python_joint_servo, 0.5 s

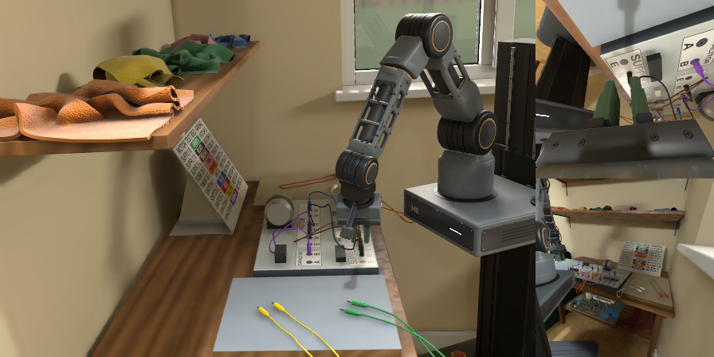R joints -19 30 115 -15 52 153, 414 80 123, -19 -28 -94, 84 -55 0, 18. Torso joints 498. Base. Camera 1025 1191 676, -32 -90 -31, -93 35 -6
arm.servo_j([-0.326, 0.522, 2.006, -0.261, 0.903, 2.667])
arm.gripper.move(0.018)
torso.move(0.498)
base.move(0.000, 0.000, 0.000)

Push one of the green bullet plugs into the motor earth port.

arm.servo_j([-0.283, 0.390, 2.080, -0.048, 0.687, 2.687])
arm.gripper.move(0.034)
